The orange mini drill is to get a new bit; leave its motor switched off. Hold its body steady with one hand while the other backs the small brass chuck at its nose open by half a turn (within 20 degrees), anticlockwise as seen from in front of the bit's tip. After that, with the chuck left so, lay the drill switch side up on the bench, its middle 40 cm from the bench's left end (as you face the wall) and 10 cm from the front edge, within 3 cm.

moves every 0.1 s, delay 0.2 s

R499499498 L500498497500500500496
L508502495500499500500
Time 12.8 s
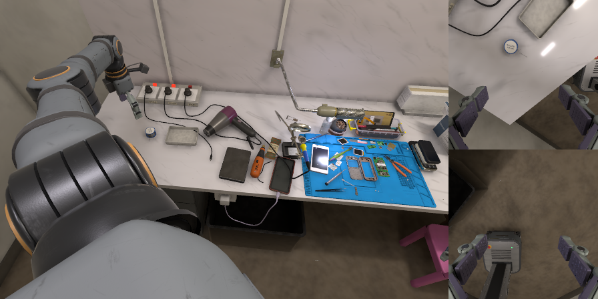C552 R652667281500600500564500423106e590592230 L420651411500600500563500423106e432573333

L521508490500497500489
L538516485499495500500
L552521479499493500489
L562524477499492499500
L567524475499491499490
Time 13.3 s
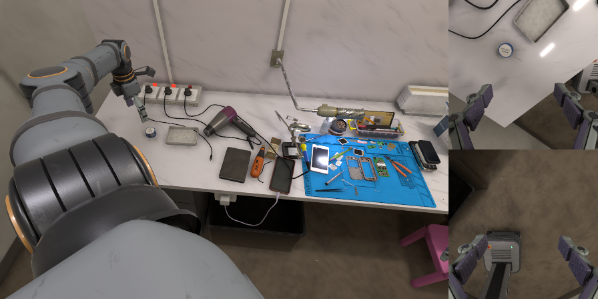C552 R652667281500600500564500423106e590592230 L429655409499600499567500426090e430572331

L570523476500490499500
L571520477501490499491
L572517478502491499500
L572515479503491499491
L573512479504490499500
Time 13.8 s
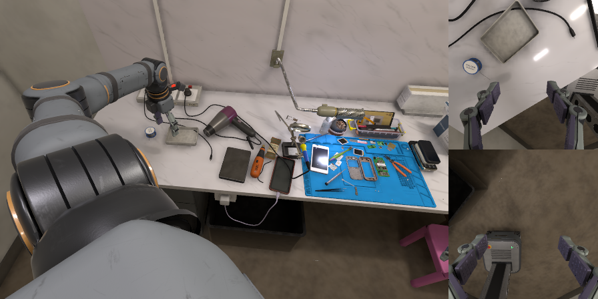C552 R651667281500600500564500423106e590592230 L454664401499600499575500434074e429576329

L573510480505490498491
L574508481506489498500
L574506481506489497492
L575503482506489497500
L575500482507489496492
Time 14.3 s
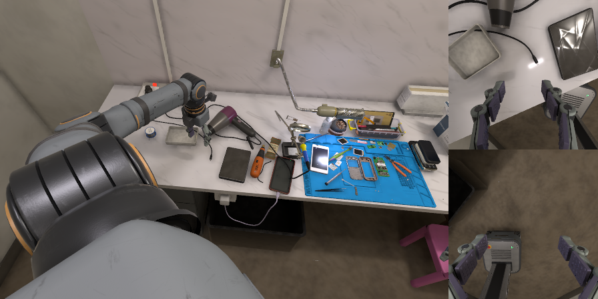C552 R651667281500600500564500423106e590592230 L482669394500600505583502445059e436592325

L575498482507488496500
L575497481507487495493
L574499481507488495500
L574504481507489495500
L565512483505492496500
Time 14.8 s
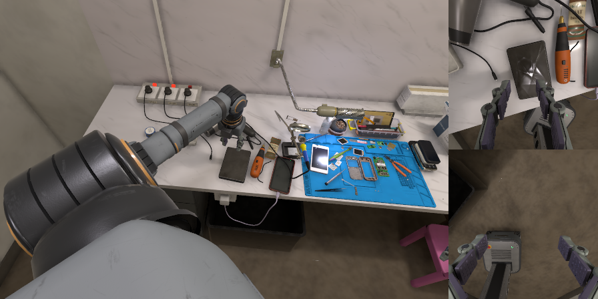C552 R651667281500600500564500423106e590592230 L512670387504599514591502460042e453608320

L551519486503495497500
L533518490
L517512494
hold
hold
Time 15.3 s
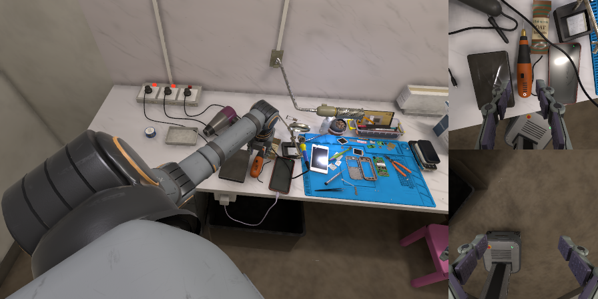C552 R651667281500600500564500423106e589592230 L533676382506598519595500468042e473616312

hold
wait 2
L500499499
L499501499
L499510501
L498520504
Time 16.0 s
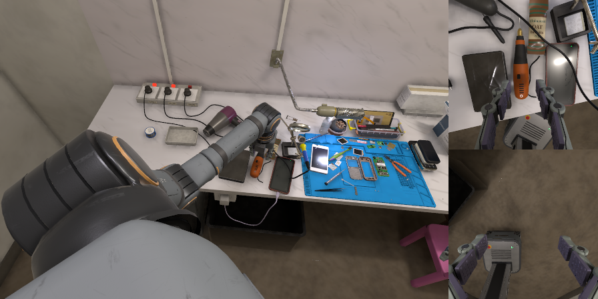C552 R651667281500600500564500423106e589592230 L535677382506598520595500468042e475616311

L498529506
L499532506
L500533506
L501530505
L501525503
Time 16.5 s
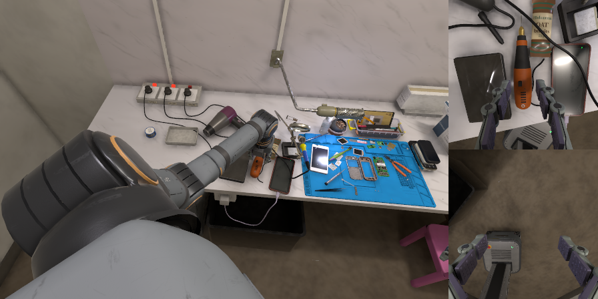C552 R651667281500600500564500423106e589592230 L534688385506598519595500468042e479616312

L501518502
L500510501
L500504500
hold
L499499498500499500460
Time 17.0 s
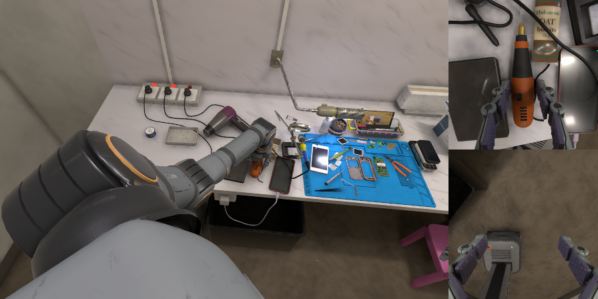C552 R651667281500600500564500423106e589592230 L535695386507598520595500468042e483614313

L499499498500499500460
L499499499500500500460
hold
L500498499500500499467
hold
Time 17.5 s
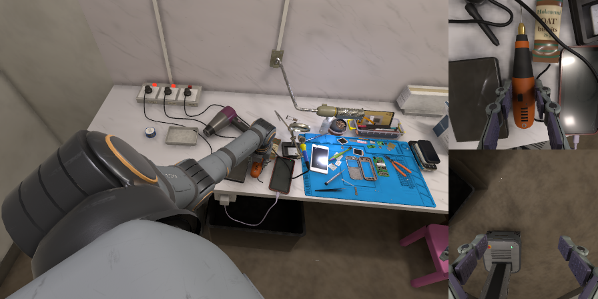C552 R651667281500600500564500423106e589592230 L535695386506598520595500468032e483614313

hold
hold
hold
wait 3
L499497498
hold
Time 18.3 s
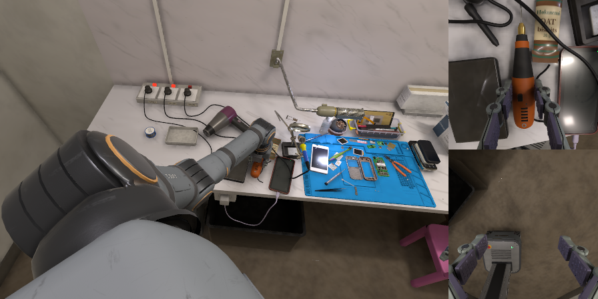C552 R651667281500600500564500423106e589592230 L535695386507598519595499469032e483614313

hold
hold
hold
hold
hold
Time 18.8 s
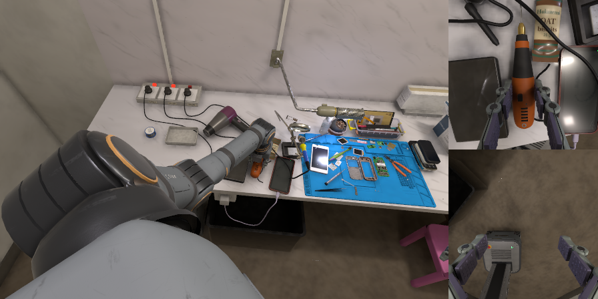C552 R651667281500600500564500423106e589592230 L535695386507598519595499469032e483615313

R492499501502503503496 L496496490501500501500
R485499505503507506491 L493495481
R477500509505511509500 L490493472
R472500512506514511487 L489489469500501500500
R469500514506515513500 L490475473500504499500
R468499515506515514494 L492461477500509499500
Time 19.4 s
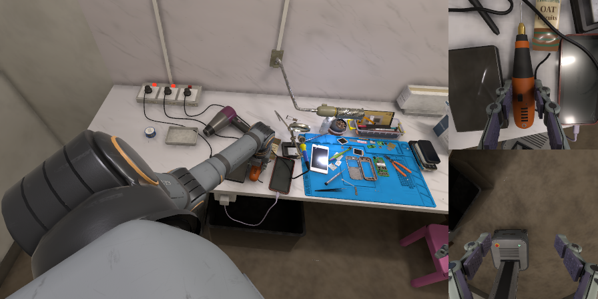C552 R646667284492600504555508417092e589593230 L532694379506598520595501468032e476618307

R468498515505515515500 L493450474501514498500
R468497515505515516493 L492447466501519497500
R468495515504515516500 L490452455501523496500
R468493515504515516493 L489460447501526495500
R468492514503515517500 L488467443501527495500
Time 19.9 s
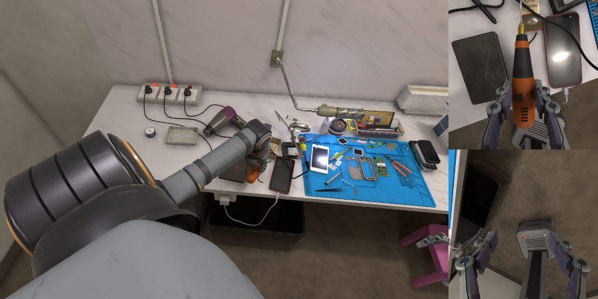C552 R634667291474596514534523409080e588594231 L529677367513597520587498451032e459620303

R469491514503515517493 L489470442501527495500
R470490514502514517500 L489471442501527495500
R470489514502513518494 L490472443501527496500
R470488514501513518500 L493474446501527496500
R470486514501513518493 L497476452501527495500
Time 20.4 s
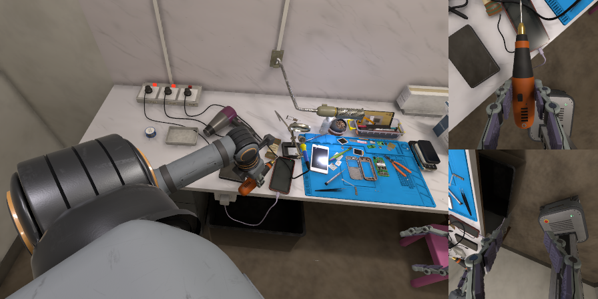C552 R623665297459588523511530405067e587594231 L526666348525595517567495426032e442615299

R471485513501512518500 L503479460501527495500
R472484513500512519493 L509481468501527495500
R473484512500511520500 L516483477501526495500
R474482512499511520494 L521485483501526495500
R475481511499510520500 L526487489502526495500
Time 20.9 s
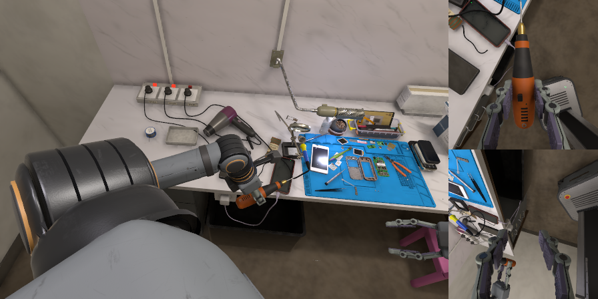C552 R611659303441574533485530406051e586595232 L527657331536593506533494406032e430607300

R475479510498509520493 L528489493502526495500
R475478509498509520500 L531490497502526494500
R476477508498508521493 L534490500502526494500
R477477508498508521500 L535491503502526494500
R478475507497507521493 L536491504502526495500
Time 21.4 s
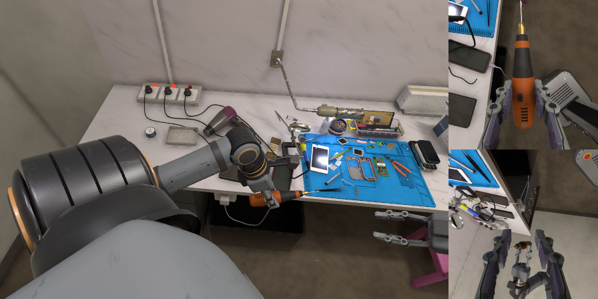C552 R601652308428557540465520408034e585596232 L538653328542590494497495400032e441616297

R479475506497506521500 L537492504502526495500
R480474505497505521495 L536492504502525495500
R483477504497504519500 L532492503502523495500
R486481503498503516500 L526493502502519496500
R491487501 L516495500502513497500
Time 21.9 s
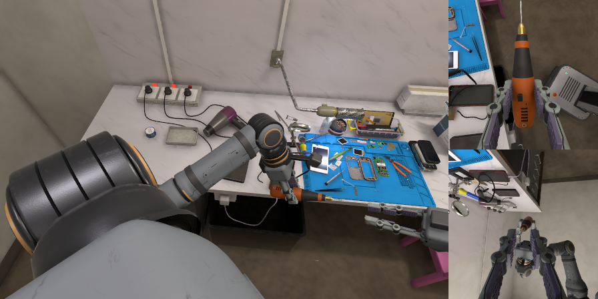C552 R593642311419537544454505411024e583597232 L552651331544588480462498407032e462622298

R494492499 L508496499
hold
R498497497500500501500
hold
hold
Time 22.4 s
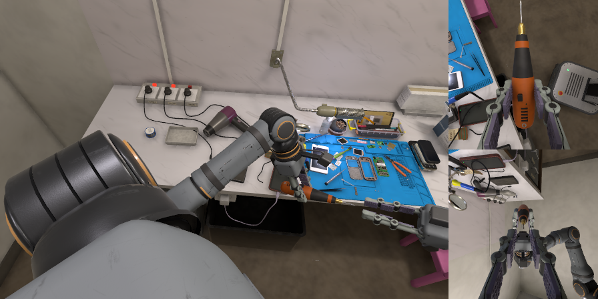C552 R591640312416531545452500412024e582598232 L556650331543587477452500412032e468622298

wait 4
R498499498 L499499499
hold
hold
R489503504
R479507509501500501500
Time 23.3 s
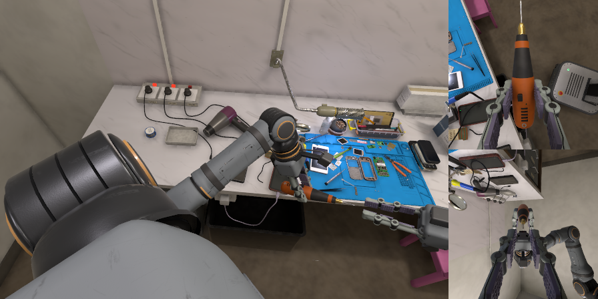C552 R591640312416530545452499412024e583597232 L556650331543587477452500412032e468622298

R470510514
R467510515
R471508513
R478506509
R487503505
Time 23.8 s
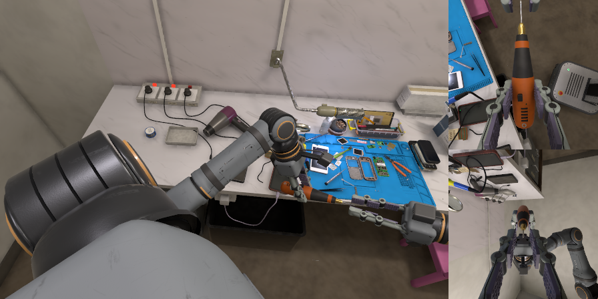C552 R584643316416529545453499412024e579599234 L556650331543587477452500412032e468622298

hold
hold
R498499498500500500476
hold
hold
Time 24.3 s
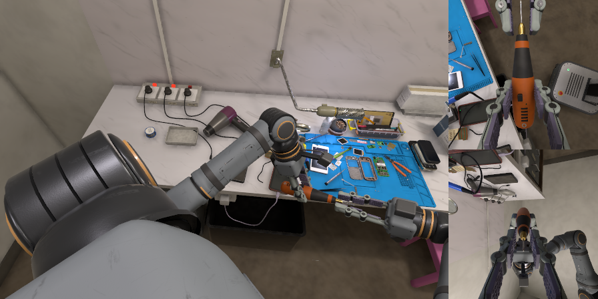C552 R579645319416529545452499412024e576600235 L556650331543587477452500412032e468622298

R499498498
hold
hold
R499498498503499498500
R499498498516495491500
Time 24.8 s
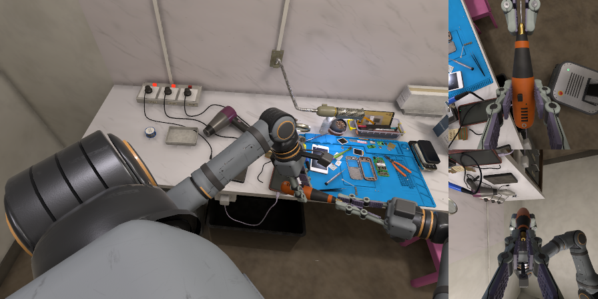C552 R579645319416529545453499412010e576600235 L556650331543587477452500412032e468622298

R499498498533489482500 L499499499
R499498498548484474500
R500498498557480469500
R500498498561479467500
R500498498563478466500
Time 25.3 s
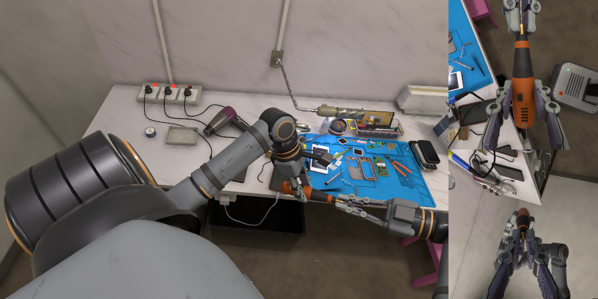C552 R579645319416529545471546416009e575601235 L556650331544587477452500412032e468622298

R500498498563478465500
R499498498564478465500
R499498497564478465500
R499498498564478465500
R500498498564478465500
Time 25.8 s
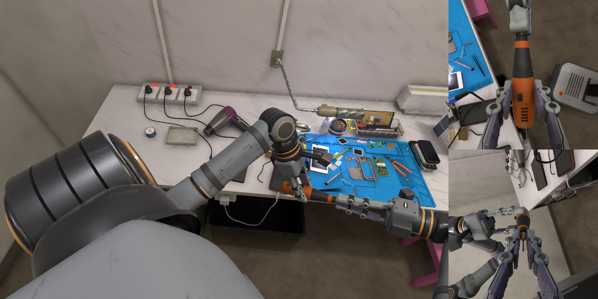C552 R579645319416529545524595483009e575601235 L556650331544587477452500412032e468622298

R500498498564478465500
R500498498564478465500
R500498498563478466500
R499498498558480468500
R499498498551482472500
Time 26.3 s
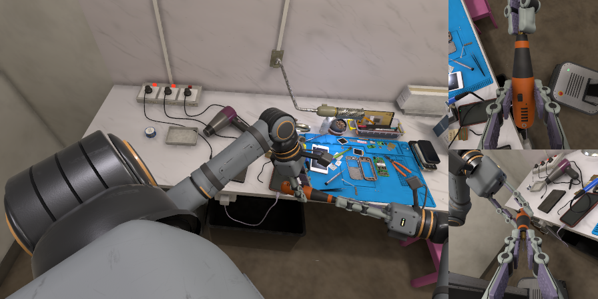C552 R579645319416529545553560560009e575601235 L556650331544587477452500412032e468622298

R499498497535488481500
R499498498520493489500
hold
R500498498
hold
